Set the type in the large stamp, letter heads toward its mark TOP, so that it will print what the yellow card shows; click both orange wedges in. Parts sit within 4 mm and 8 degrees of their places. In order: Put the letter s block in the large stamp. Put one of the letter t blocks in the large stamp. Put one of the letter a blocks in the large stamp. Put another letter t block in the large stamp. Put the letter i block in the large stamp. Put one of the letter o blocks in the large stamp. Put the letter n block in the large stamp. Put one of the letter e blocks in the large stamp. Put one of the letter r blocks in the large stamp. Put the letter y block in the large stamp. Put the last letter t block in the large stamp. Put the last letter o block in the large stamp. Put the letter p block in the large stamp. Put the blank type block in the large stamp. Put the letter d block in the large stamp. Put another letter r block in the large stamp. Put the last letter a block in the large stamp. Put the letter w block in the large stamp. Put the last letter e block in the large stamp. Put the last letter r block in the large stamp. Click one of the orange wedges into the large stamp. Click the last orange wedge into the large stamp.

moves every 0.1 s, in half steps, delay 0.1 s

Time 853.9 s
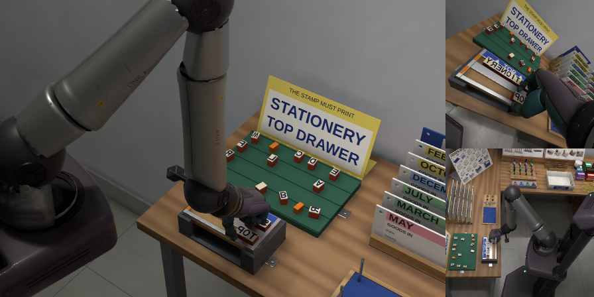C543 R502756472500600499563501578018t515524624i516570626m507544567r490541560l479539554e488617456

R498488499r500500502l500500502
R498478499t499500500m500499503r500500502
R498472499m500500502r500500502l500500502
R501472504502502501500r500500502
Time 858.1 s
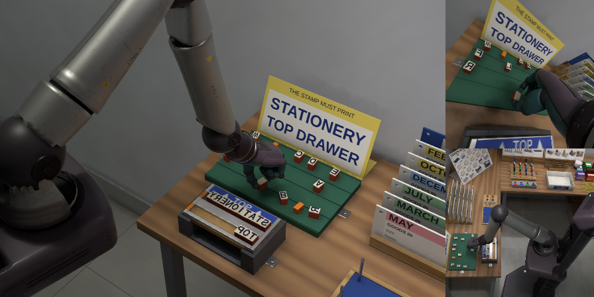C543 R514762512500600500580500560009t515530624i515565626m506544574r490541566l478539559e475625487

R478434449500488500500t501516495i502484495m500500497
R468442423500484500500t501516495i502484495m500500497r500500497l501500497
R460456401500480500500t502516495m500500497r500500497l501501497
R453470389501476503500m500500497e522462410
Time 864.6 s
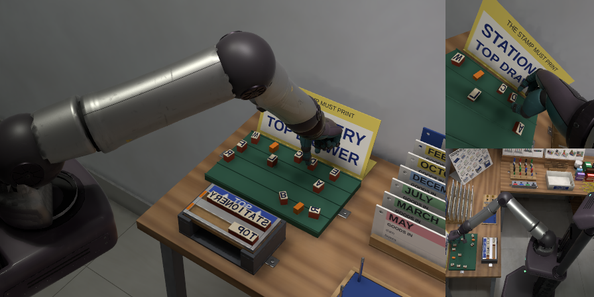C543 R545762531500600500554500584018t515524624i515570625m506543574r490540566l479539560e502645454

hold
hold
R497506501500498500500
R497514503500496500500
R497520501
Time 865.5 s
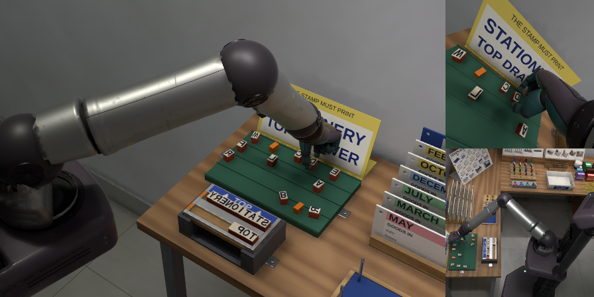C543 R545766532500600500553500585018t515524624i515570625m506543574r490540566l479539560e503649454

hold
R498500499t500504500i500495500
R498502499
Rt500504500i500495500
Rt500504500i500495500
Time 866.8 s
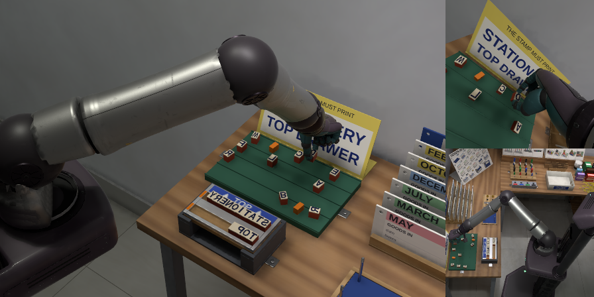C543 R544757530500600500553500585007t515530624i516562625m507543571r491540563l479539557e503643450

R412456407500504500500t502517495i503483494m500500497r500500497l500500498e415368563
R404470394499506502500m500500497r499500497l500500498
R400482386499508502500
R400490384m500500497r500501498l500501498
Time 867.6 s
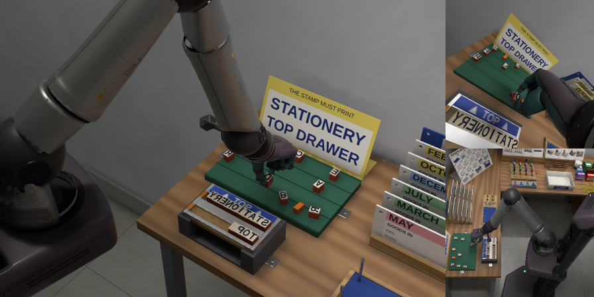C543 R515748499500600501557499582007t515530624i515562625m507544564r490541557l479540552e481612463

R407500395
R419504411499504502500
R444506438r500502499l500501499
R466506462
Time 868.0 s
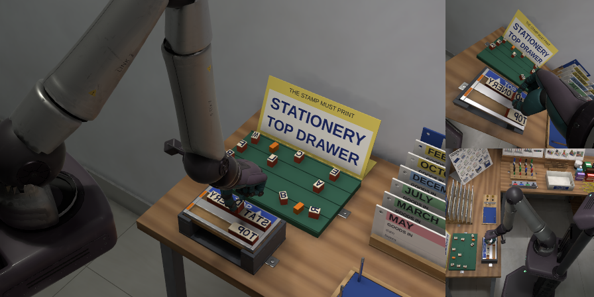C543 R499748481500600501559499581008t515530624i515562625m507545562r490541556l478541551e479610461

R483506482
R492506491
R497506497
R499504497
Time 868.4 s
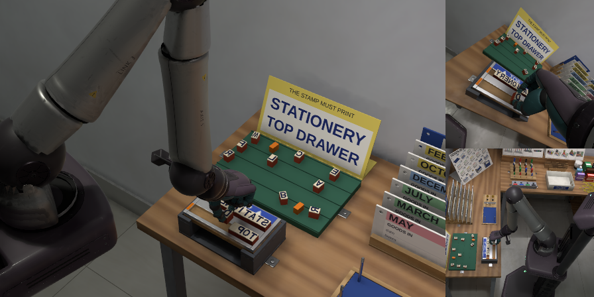C543 R495750477500600501560500580008t515530624i515562625m507545562r490543556l478542551e481611460

hold
hold
R498500499
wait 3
R501504498499502497500
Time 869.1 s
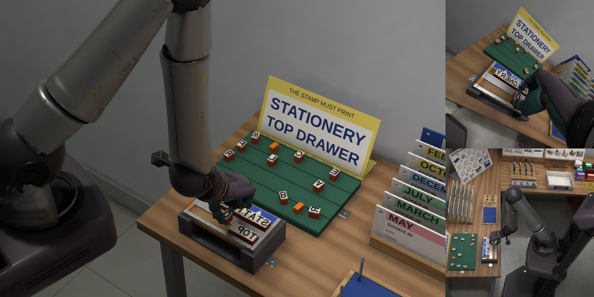C543 R495750477500600500560500580008t515530624i515562625m507545562r490543556l478542551e481612460

R501508498499504497500
R500516500e507520523
R500522500
R501524498
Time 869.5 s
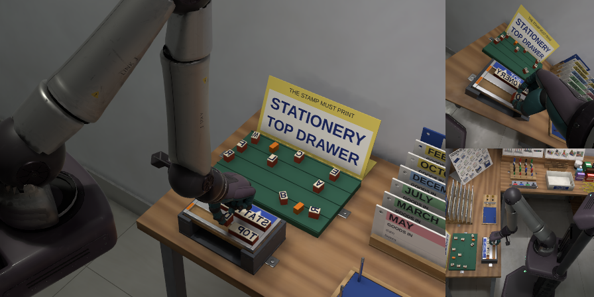C543 R495752477501600500561500579008t515530624i515562625m507545562r490543556l478542551e482613462

R501522496
R503518497
R503512497
R501508496
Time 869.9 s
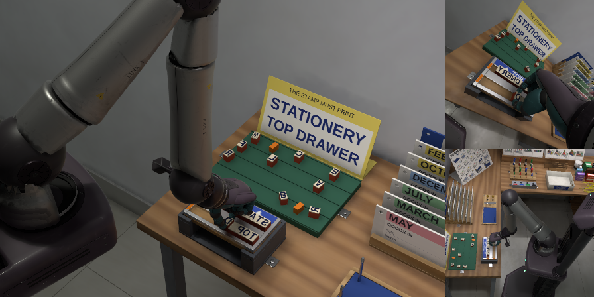C543 R495755477501600500561500579008t515530624i515562625m507545562r490543556l478542551e485617464

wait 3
Rt501513496i502487496
Rt500504499i500496499
Rt500499500i500501500
Rt500497500i500503500
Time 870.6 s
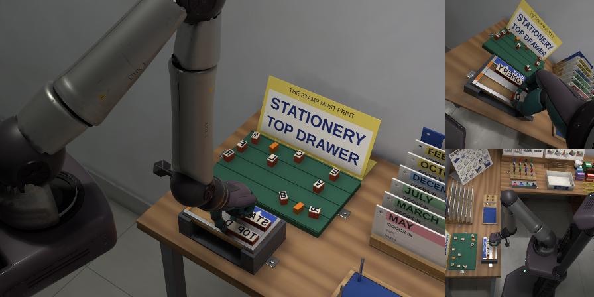C543 R496757476501600500561500579008t515530624i515562625m507545562r490543556l478542551e485618464

Rt500495500i500505500
Rt500494500i500507500m500499505r500498504l500498504
Rt500496500i500505500m500499506r500499504l500499503
Rt500499500i500502500m499501507r500498507l501498506
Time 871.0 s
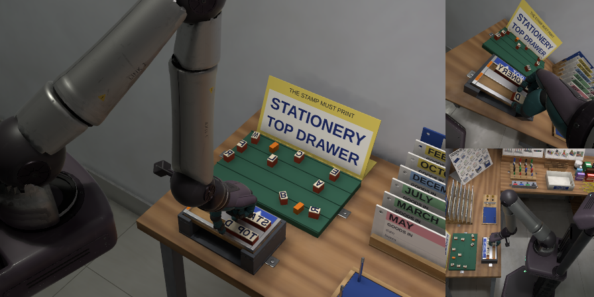C543 R496757476501600500561500579017t515524624i515569625m507544565r490542558l478540553e485618464

R498498499m499500506r500499504l501500503
R498490499m500500505r500500503l500500503
R498482499m500499504r500500502l500500502
R499474497m500500502r500500502
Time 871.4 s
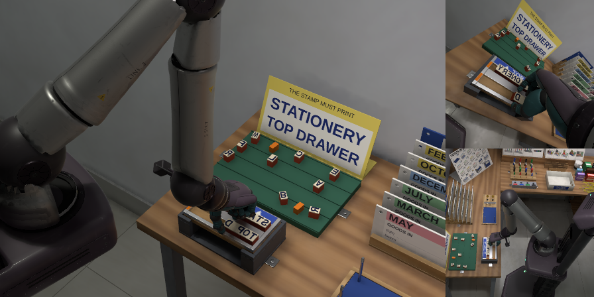C543 R496756476501600500561500579018t515524624i515570626m506544573r490541563l478540557e485618464

R501470498500498500500r500500502
R508472502500490500500r500500502l501500501
R518476508500476500500
R538486514502452501500r500499501
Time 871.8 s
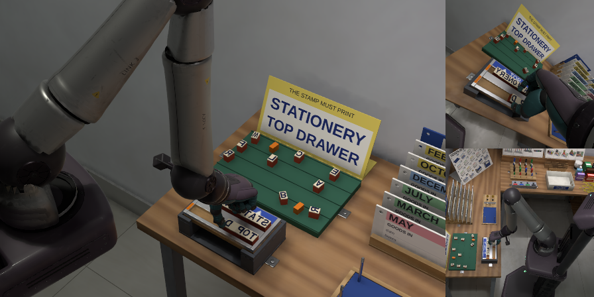C543 R496752477501600500559500581018t515524624i515570626m506543574r490541566l479540559e482613462

R555492519502430501500e516502463
R571496522501414498500e516520503
R576498524500402500500e515538545
R580500525498394499500e521554559
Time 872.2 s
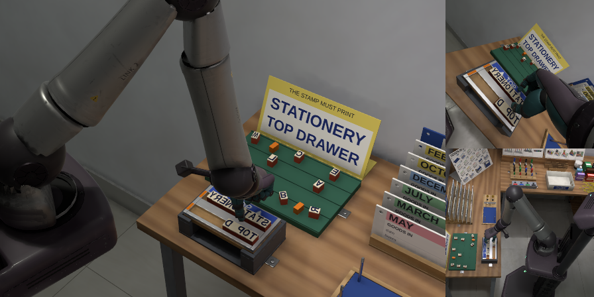C543 R506750481501600501524498597018t515524624i515570626m506544574r490540566l479540559e484613457

R584500527497386501500
R586500527497382501500
R588500528497380501500
R590512528497378501500
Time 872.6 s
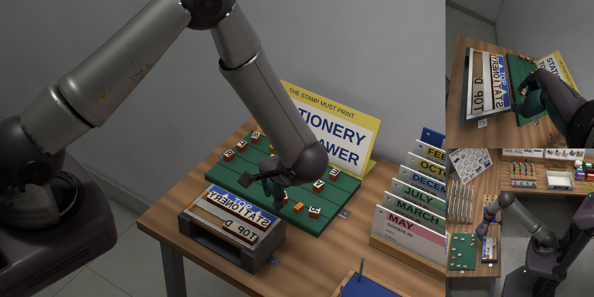C543 R520750486500600502461499592018t515524624i515570626m506544574r490540566l479540559e488622466

R592530529498378499500
R587548530498384499500
R579554527498396499500
R562546524498420499500
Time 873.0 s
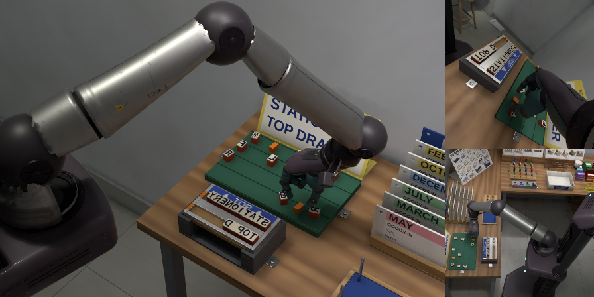C543 R535755491499600501411499546018t515524624i515570626m506544574r490540566l479540559e495643473

R539530515501448498500
R520516509501472498500
R508510502
R502510501
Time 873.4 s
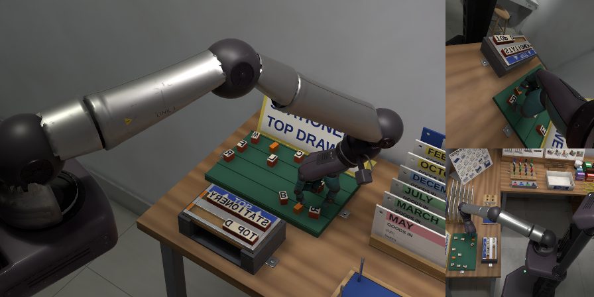C543 R542761493499600500402499518018t515524624i515570626m506544574r490540566l479540559e498661476

R500510500
hold
hold
hold
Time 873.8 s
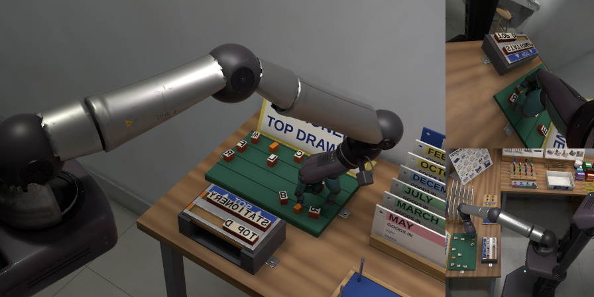C543 R542762494500600500401500517018t515524624i515570626m506544574r490540566l479540559e498664476

R499508497
R499514497
R499520497
R499520497
R499514497
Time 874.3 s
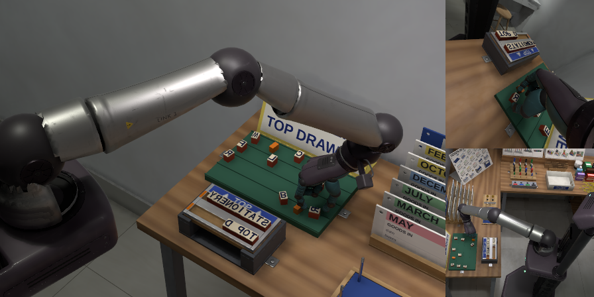C543 R542765494500600500401500517018t515524624i515570626m506544574r490540566l479540559e498666475

hold
hold
hold
R498500499t500504500i500495500
R498502499
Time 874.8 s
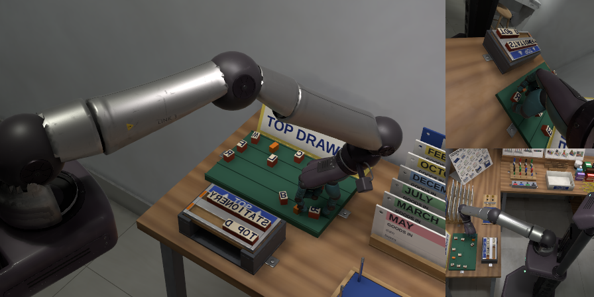C543 R542766493500600500402500517018t515524624i515570626m506544574r490540566l479540559e498667475

Rt500504500i500495500
Rt500504500i500494500
R498494499i500494500
R498484499t500501500i500498500
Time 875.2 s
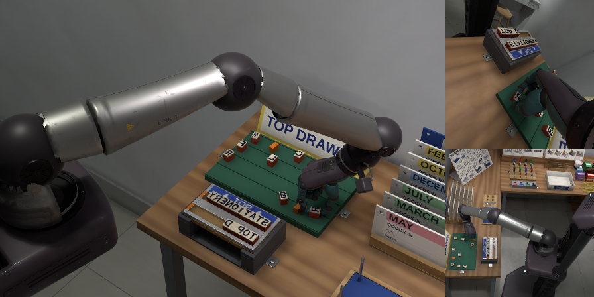C543 R542767494500600500402500517010t515529624i515564626m506544574r490540566l479540559e498668475

R498468499t500506499i501494498r500500499
R497452497500502500500t501513496i502488495m500500497r500500497l500500498
R489438496500510500500t502518495i503483494e494434498
R477434493500522500500m500500497r500500497l500500497
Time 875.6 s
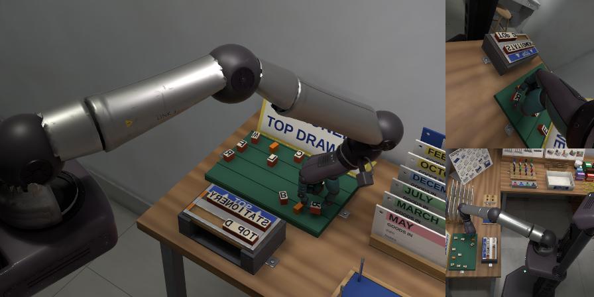C543 R542761493500600500402500518008t515529624i516562625m506544572r490540564l479540558e498664476

R454434485500546500500t502517495m500500497r500500497
R433440479500568500500m500500497r500500497l501501498
R414454475500588500500m500500497r500500497l501501498
R402468471500600500500
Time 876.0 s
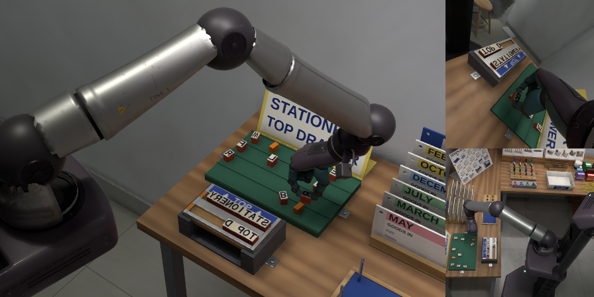C543 R536752492500600500408500538008t515530624i517562625m506544569r490540561l479540555e495646475

R396482469500608500500m500500497r500501497l500500498
R393492468499610502500
R393496468501610503500m500500497r500501498l500500498
R393498468501610503500
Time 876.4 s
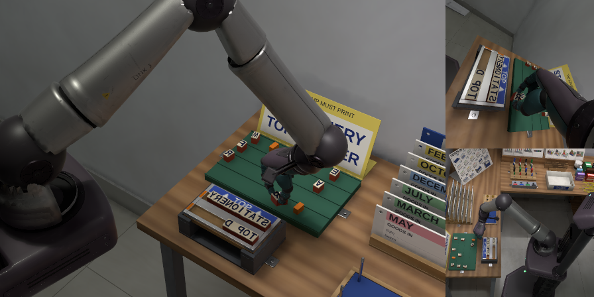C543 R521749488501600500444500583008t515530624i517562625m506544566r490541558l479541553e488626470

R393498466500610500500m500501498r499501499l500501499
R395500467500608500500e473438439
R401502467497598501500e483456448
R413504470497584503500t503517495m500500499r500501499l500501499
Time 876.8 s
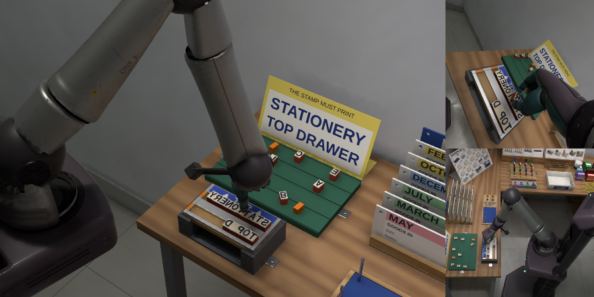C543 R502748483501600501511499599008t515530624i517562625m506545563r490541557l478541552e482613462

R438504476497560501500
R464506487498536499500
R485506493500518500500
R495506496
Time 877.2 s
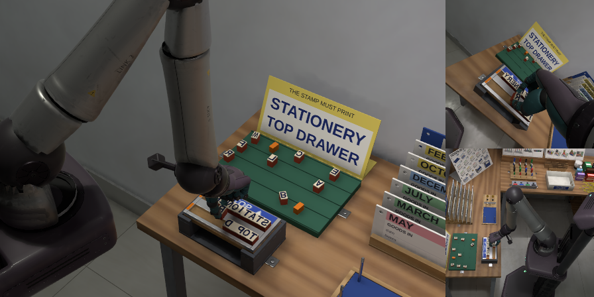C543 R492749479500600500543500590008t516530624i517562625m506545562r490542556l478542551e480610460

R499506497500502500500
R499504497
hold
hold
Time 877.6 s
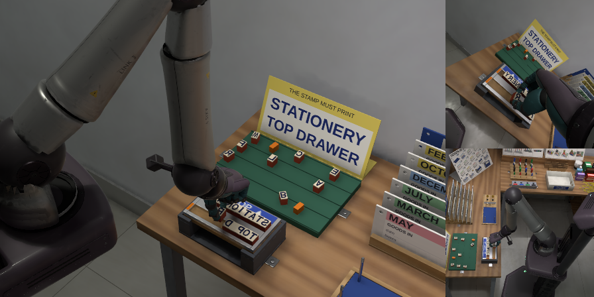C543 R492750479500600500545500590008t516530624i517562625m506545562r490542556l478542551e481611461

hold
R501504498500512500500
R503508499498520499500
R503516499498520499500
R503522499
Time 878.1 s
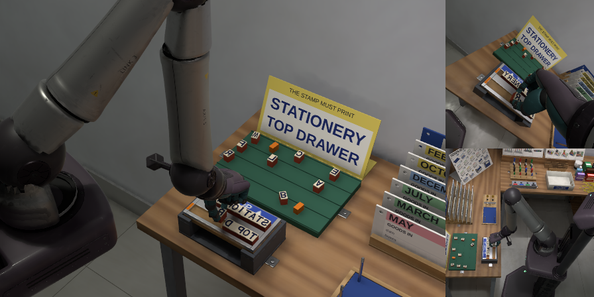C543 R492751479500600499550501586008t516530624i517562625m506545562r490542556l478542551e481612462

R501524498
R503522497
R501518496
R503512497t504517495r500501500
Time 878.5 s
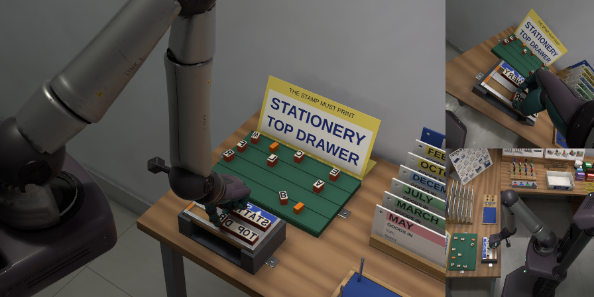C543 R493755479500600499553501585008t516530624i517562625m506545562r490542556l478542551e483616465

R501508496
hold
hold
hold
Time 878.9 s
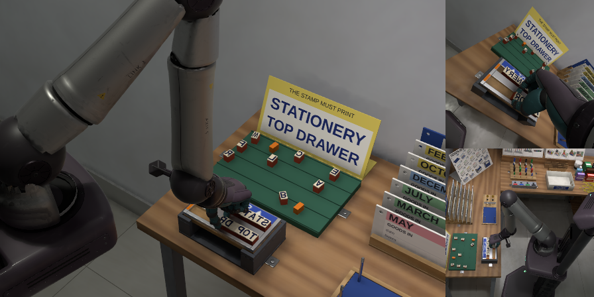C543 R493757479500600499553501585008t517530624i517562625m506545562r490543556l478542551e485618466

Rt501513496i501488496
Rt500504499i500496499
Rt500499500i500501500
Rt500497500i500503500
Rt500495500i500505500
Rt499494500i499507500m500499505r500498503l500498503
Rt499497500i500505500m500499506r500497504l501497505
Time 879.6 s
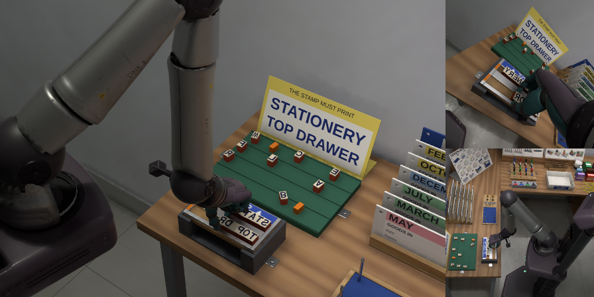C543 R493757479500600499553501585015t517526624i516566625m506545563r490543556l478542551e485618466

Rt499499500i500502500m500501507r500498506l500499503
R499498497t499500500i499500500m500500506l501499505
R499490497m500500505
R499482497m500499504r500500502l501499504
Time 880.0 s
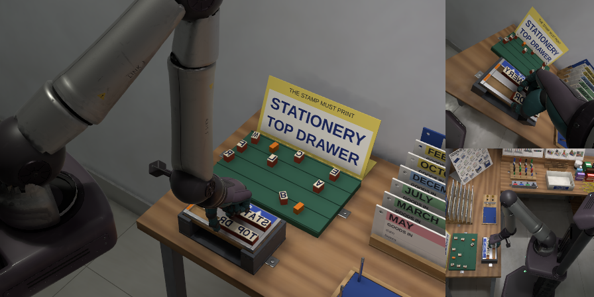C543 R493757479500600499553501585019t516523624i515570625m506544571r490540562l479540557e485618466

R498474499r500500502l500500502
R500470500r500500502
R510472507500502500500r500500502
R526478517
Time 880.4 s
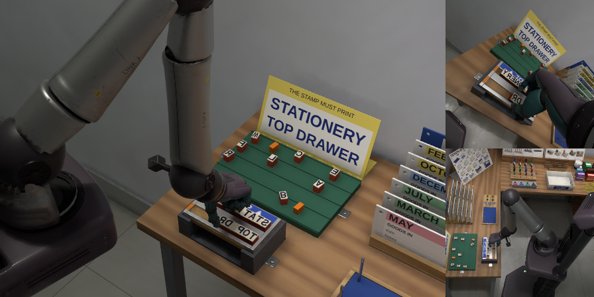C543 R493753479500600499553501585018t515523624i515570625m507543574r490540565l479539559e482614464

R556486537500506500500
R582492553500508500500
R606496569500510500500
R620496578503512499500
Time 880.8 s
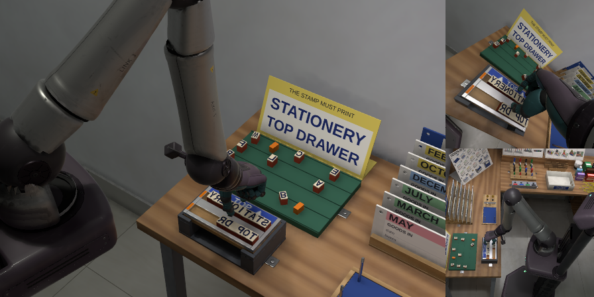C543 R502751485500600499556501583018t515523624i515570625m507543574r490540566l479539560e480611463

R627498582503514499500
R629498583503514499500
R630506585501514498500
R629518583501512498500
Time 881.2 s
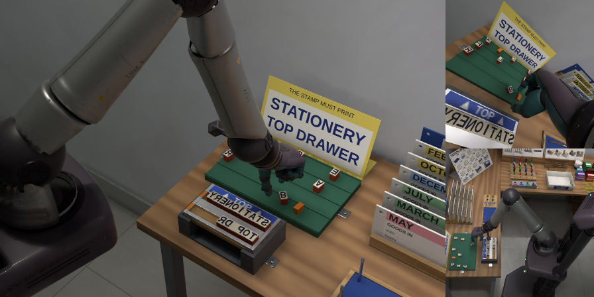C543 R523751499500600499562501579018t515523624i515570625m507543574r490540566l479539560e483615463

R618540577501512498500
R601556564503510499500
R570552545503508499500
R542536526
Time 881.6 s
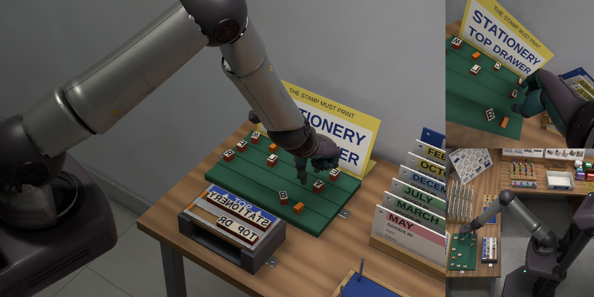C543 R542757511500600500567501575018t515523624i515570625m507543574r490540566l479539560e492626461

R518520510
R505514504
R500510500500500500500
R498508499
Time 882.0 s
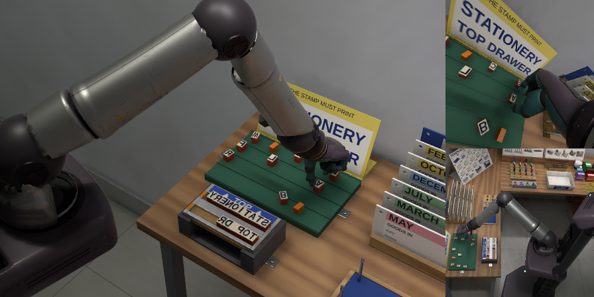C543 R546761513500600500568500574018t515523624i515570625m507543574r490540566l479539560e496633462

hold
hold
R498500499
hold
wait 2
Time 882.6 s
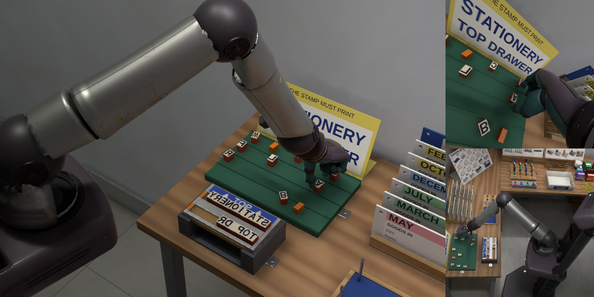C543 R546762514500600500568500574018t515523624i515570625m507543574r490540566l479539560e496634463

R499506497
R499514497
R499520497
R499520497
hold
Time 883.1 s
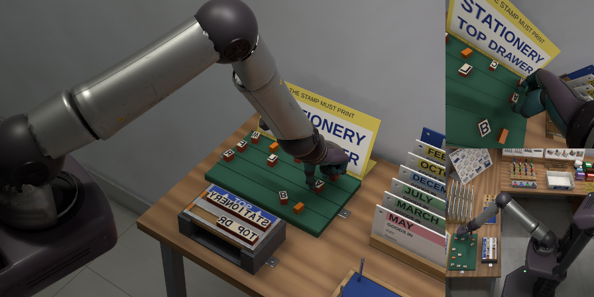C543 R546764514500600500568500574018t515523624i515570625m507543574r490540566l479539560e496636463

hold
hold
hold
R498500499t499505500i500494500
R498502499
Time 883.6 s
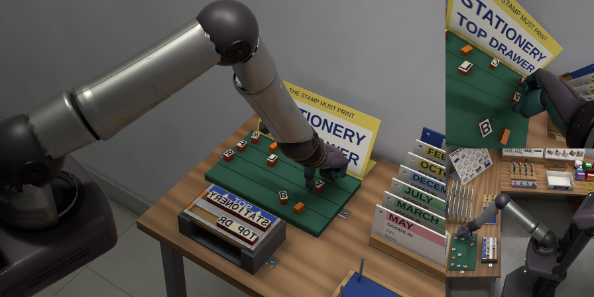C543 R546766513500600500568500574018t515523624i515570625m507543574r490540566l479539560e497637464

Rt500505500i501494500
Rt500505500i500494500
R500494500t500504500i500494500
R498484499t500501499i500498499
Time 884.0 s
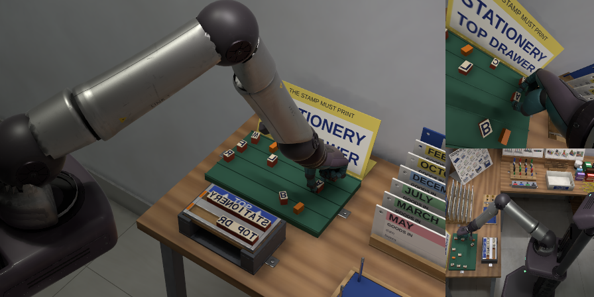C543 R546766513500600500568500574010t515529625i515564626m507543574r490540566l479539560e497637465

R499468497t501507498i501492497m500500499r500500499l500500499
R497452497500498500500t501514496i502486495m500500497r500500497l501500497
R489442494500488500500t502518494i503484494
R482440490500478500500m500500497r500500497l501501497
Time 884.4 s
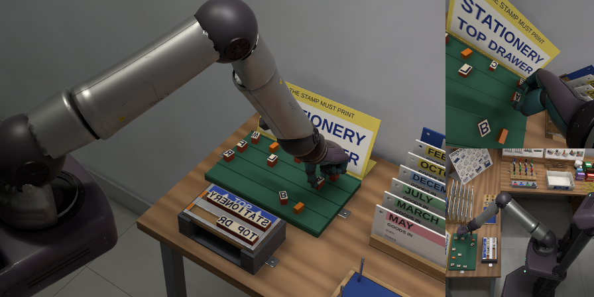C543 R546762514500600500568500574008t515529624i515562625m507544573r490540565l479539558e496634462

R477448486500466500500i503484495m500500497r500500497l501500498
R476458484500460500500t502517495m500500497l500500498
R478464483502456501500i502483494m500500497r500500497l500500498
R478466483503456499500
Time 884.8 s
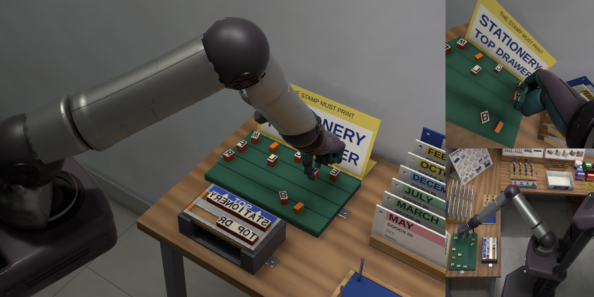C543 R543755512500600499558501582007t515531624i516562625m507544570r490540561l479540555e501635440

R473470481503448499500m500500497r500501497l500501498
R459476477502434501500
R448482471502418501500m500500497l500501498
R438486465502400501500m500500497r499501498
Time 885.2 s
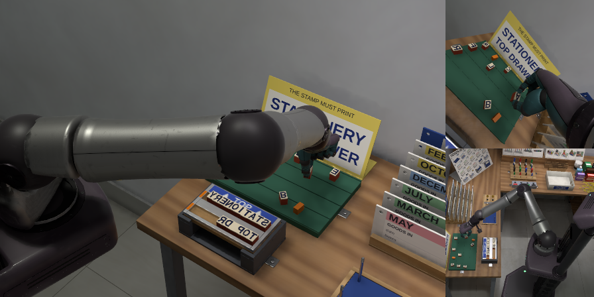C543 R538750509500600499529501596007t515530624i515562625m507544566r490541558l479541553e503653412

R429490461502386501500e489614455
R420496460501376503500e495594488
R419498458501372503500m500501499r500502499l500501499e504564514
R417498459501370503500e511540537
